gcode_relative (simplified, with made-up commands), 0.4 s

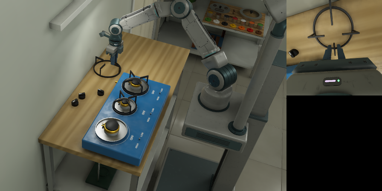R 643 -100 72, 0 -1 -100, -16 -99 1, 18. Base. Camera 143 1412 1246, 15 -74 -66, -95 -29 11

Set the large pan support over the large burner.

G91 G1 X-0.1 Y0.5 Z-11.4 A0.0 B0.0 C-0.1 S18.1
